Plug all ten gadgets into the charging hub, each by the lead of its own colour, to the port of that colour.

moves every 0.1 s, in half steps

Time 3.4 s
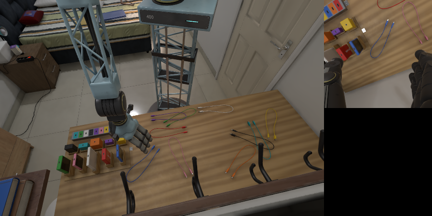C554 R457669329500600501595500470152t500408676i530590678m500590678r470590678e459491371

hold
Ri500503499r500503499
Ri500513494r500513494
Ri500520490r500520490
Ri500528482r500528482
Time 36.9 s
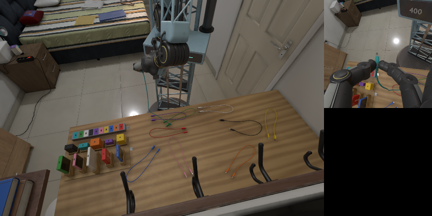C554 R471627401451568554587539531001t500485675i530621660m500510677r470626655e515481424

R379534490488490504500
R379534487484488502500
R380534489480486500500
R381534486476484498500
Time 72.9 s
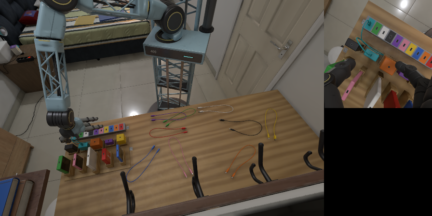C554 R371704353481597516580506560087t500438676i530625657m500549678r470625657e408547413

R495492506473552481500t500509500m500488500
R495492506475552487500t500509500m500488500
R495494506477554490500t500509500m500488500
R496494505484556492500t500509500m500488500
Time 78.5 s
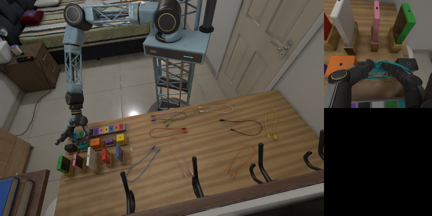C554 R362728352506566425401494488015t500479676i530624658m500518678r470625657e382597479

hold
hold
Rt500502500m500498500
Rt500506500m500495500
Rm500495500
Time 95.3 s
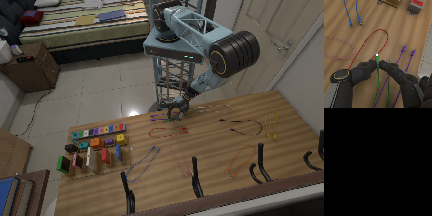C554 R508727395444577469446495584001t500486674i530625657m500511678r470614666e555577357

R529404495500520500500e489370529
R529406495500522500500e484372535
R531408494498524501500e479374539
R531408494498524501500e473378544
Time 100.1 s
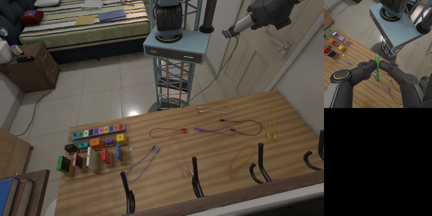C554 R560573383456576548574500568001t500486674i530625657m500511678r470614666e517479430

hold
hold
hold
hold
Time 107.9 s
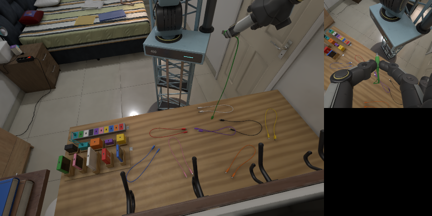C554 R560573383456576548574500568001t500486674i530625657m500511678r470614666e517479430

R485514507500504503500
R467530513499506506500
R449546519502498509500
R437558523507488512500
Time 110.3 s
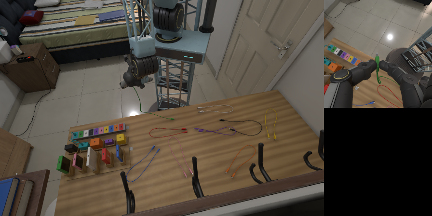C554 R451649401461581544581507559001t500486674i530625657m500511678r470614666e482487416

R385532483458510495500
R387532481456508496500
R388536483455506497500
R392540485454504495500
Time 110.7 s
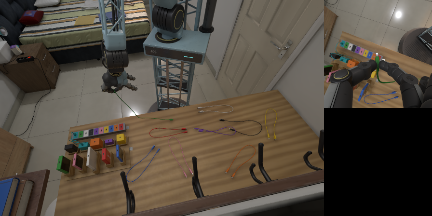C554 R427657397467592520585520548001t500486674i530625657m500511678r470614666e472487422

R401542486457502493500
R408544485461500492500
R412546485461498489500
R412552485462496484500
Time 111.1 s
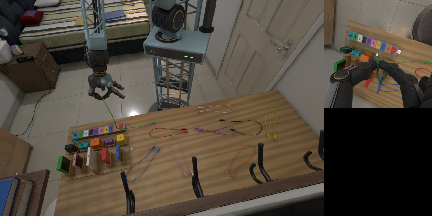C554 R407668393474596493588526540001t500486674i530625657m500511678r470614666e460493419

R408552483463496481500e416560469
R405554485463498481500e404570478
R411556483464498480500
R414560480465498481500
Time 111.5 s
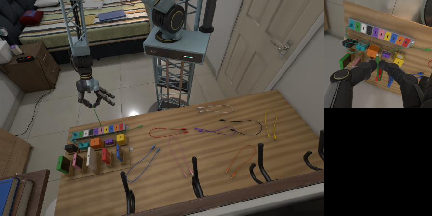C554 R390681389490594468591522536001t500486674i530625657m500511678r470614666e439507415

R411564483464500480500
R413566482467500480500
R417564481470500480500
R418564480473502481500
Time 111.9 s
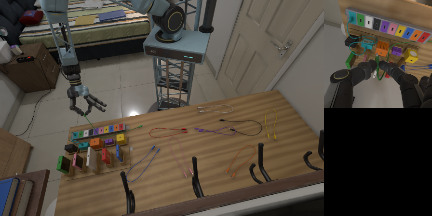C554 R372695385504585448594515532001t500486674i530625657m500511678r470614666e415529419

R417568481477502483500
R418570480478502484500
R426574479481504485500
R433576481484504482500e439624532
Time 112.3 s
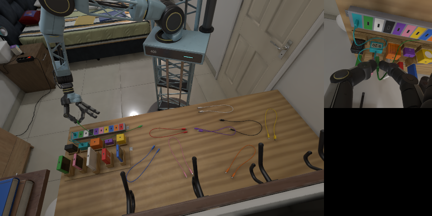C554 R356710381515575436596506529001t500486674i530625657m500511678r470614666e399554424

R444578483485504481500e445624540
R453580488487506483500e457622536
R470568490489504486500e471604528
R484550492494504492500e484572512
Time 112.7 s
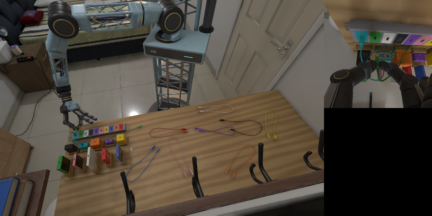C554 R348727379524567430596494527001t500486674i530625657m500511678r470614666e390580430

R492528496496502498500e494538505
R498512497e496516505
Re500502500
hold
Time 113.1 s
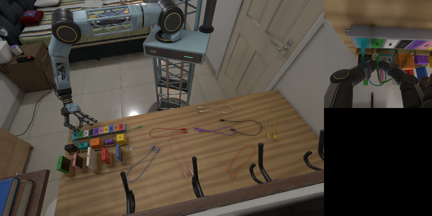C554 R347730378524565428596493526001t500486674i530625657m500511678r470614666e389585431

hold
R500510497502502499500
R500524497500502497500
R502530499
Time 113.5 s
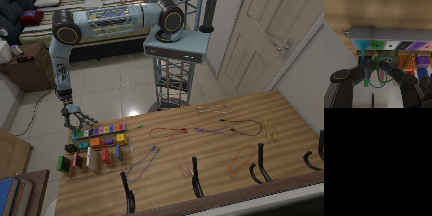C554 R347733378524565428596492526001t500486674i530625657m500511678r470614666e389587430

R500524500
R500516500
R500512500
R499510498
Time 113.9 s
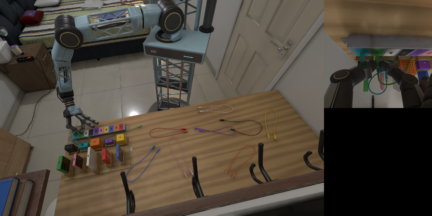C554 R347737378524565428596492526001t500486674i530625657m500511678r470614666e388592431

R500510500
R498508501
hold
R500506500
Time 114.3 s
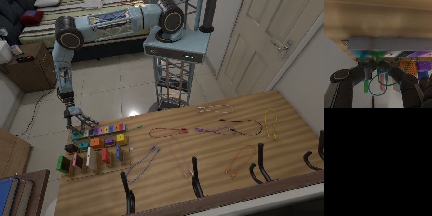C554 R347738378525565428596492526001t500486674i530625657m500511678r470614666e388593431

hold
hold
R500510497
R500516497
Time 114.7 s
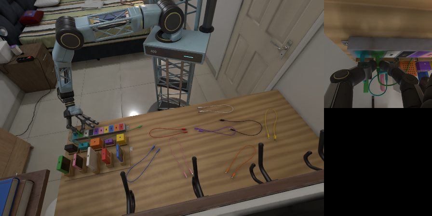C554 R347738378525565428596492526001t500486674i530625657m500511678r470614666e388593431

R502520496
R502524496
R501524494
R501518494502500499500
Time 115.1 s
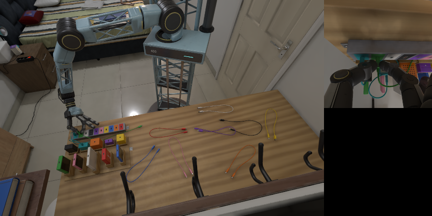C554 R347740378524565428596492526001t500487674i530625657m500511678r470614666e388595431

hold
hold
R502520496
R502522496
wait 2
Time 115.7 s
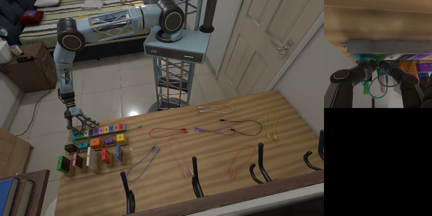C554 R347740378525564428596492526001t500487674i530625657m500511678r470614666e388595431

R502512496t500515494i500501499m500473487r500503498
R502502496t500500501i500501500m500499500r500501500
R502500499t500499500m500500501
R500498500m500500499
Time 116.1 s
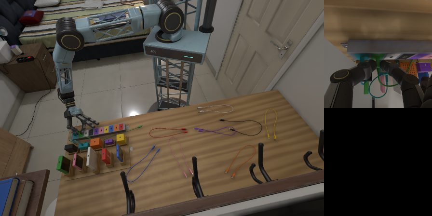C554 R347740378525565428596492525005t500485675i530625657m500513679r470614666e388594431

R499494506m500499499r500498501
R497486512r500497503e499482511
R493472523e496472518
R492460529t500501499m500497499
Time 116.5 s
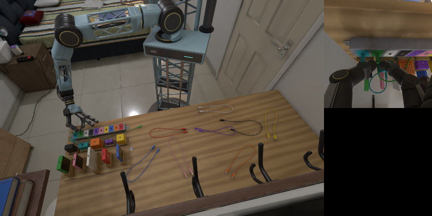C554 R346735381524565428596492525005t500485674i530625656m500513678r470611668e388591432

R493450523t500499500m500501500r500504497
R497448515t500498501m500502500r500509493
R496446511m500503500r500511491
R496452511t500499502i500499500r500509493
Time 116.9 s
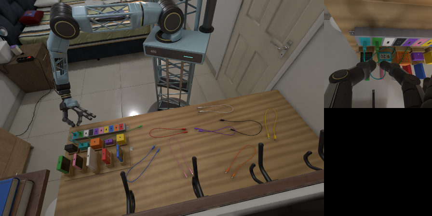C554 R344724385524565428596492525007t500484675i530625657m500514678r470620661e388581434

R496470505t500499501r500506495
hold
R502500499
Ri500501500
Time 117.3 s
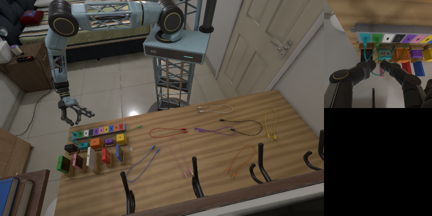C554 R344721385525565428596491525009t500483675i530624657m500515678r470624657e389578434

Rt500499501
Rt500489505m500511504
Rt500468508m500535507
Rt500440504m500560504r500500499
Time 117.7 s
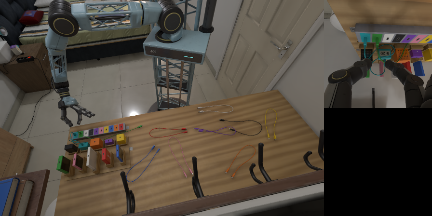C554 R344721385525565428596491526044t500467682i530625657m500535684r470624657e389578434

Rt500438498m500562497
Rt500450493m500545493r500501499
Rr500505496
Rt500486495r500505496
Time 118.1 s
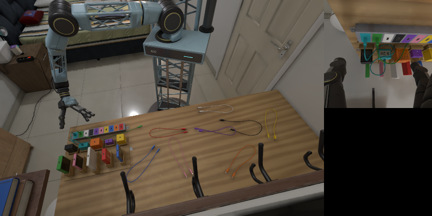C554 R344721385525565428596491526152t500411678i530625657m500589679r470624658e389578434

Rr500503497
R503498500t500499499m500499500
R514490502t500503499m500495500
R532484503503500500500t500507500m500492500
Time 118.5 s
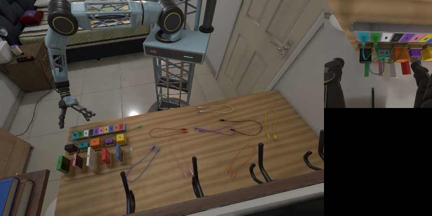C554 R346720386525565428596491525152t500411676i530625657m500586679r470622659e389576434

R562490502510500503500t500509499m500490499
R588500503512498503500t500510499m500490499
R608508505516496505500t500509499m500490499e527440469
R616510506519494505500t500508500m500490500e532440463
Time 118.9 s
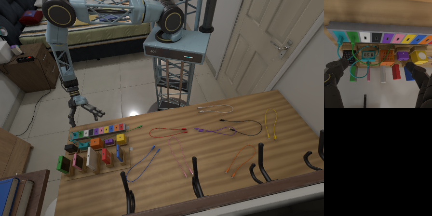C554 R366721387523573435596493526128t500422676i530625657m500573678r470622660e393564429

R615510505521484504500t500507500m500490500e535452447
R608510502522470506500t500507500m500489500e540464434
R594510501519458505500t500507500m500488500e542476427
R584508501516450505500t500507500m500488500e544488426
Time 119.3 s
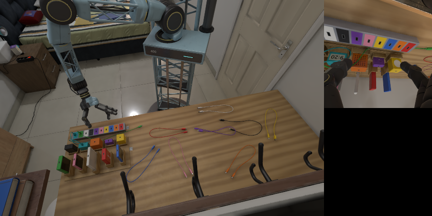C554 R389723388532582452588492546107t500430676i530625657m500560678r470622660e401556417

R576506500515444506500t500508500m500488500e545490427
R573508499513444507500t500508500m500488500e548492425
R571508501512444509500t500509499m500488495e551494425
R568508500511442507500t500509500m500488490e553496428
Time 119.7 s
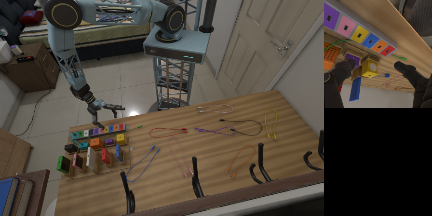C554 R405724389542587475563492578083t500438676i530625657m500545676r470622660e411554402

R568506500508442507500t500510500m500489486
R569506497508442507500t500510500m500490487
R569508497505442506500t500510499m500490491
R570508499502442503500t500510495m500490496
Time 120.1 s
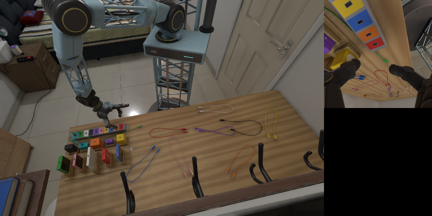C554 R420726390544590497524491597059t500449676i530625657m500532661r470622660e423553389

R572508502503444500500t500510490m500490499
R577508501503444500500t500511486m500495500
R583510499503444500500t500510486m500495500
R584512501500446500500t500510490
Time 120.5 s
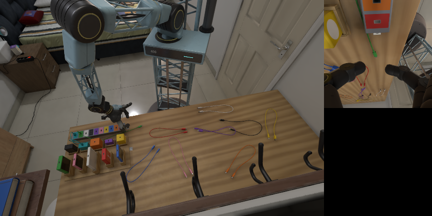C554 R437728391541590516482491598037t500463661i530625657m500524660r470622660e436553377

R576518504500454500500t500508495m500497500
R564524504503466500500t500507499
R541530501503480500500t500506501
R520530500t500507501
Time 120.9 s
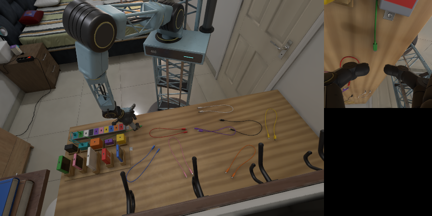C554 R448733392536590525461490592027t500471658i530625657m500522660r470622660e446557369

R503520500
Rt500500499m500498499
Rt500502498i500497502m500493497r500500499
Rt500501500i500499500m500500499r500503497
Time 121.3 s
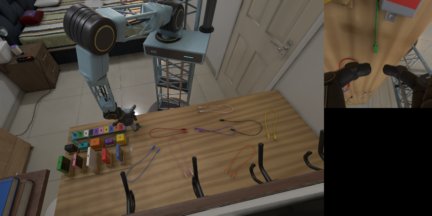C554 R448735392536590525461490592021t500474657i530623659m500518659r470620661e446559368

R500504500t500502500i500499500m500498499r500502498
R500528500500498500500t500501501i500502498m500504502r500505496e487522500
R502552499500496500500i500502499r500505496
R499564498500496500500
